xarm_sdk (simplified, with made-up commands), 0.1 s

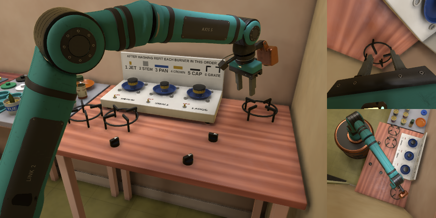R 907 -246 122, 22 -7 -97, 33 95 0, 50. Camera 45 -569 522, 67 56 -48, 63 -77 -2
arm.set_servo_cartesian([906.7, -246.0, 122.0, 179.7, 13.3, 160.9])
arm.set_gripper_position(384)

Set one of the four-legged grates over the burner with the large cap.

arm.set_servo_cartesian([913.7, -278.1, 95.2, 180.1, 15.1, 164.7])
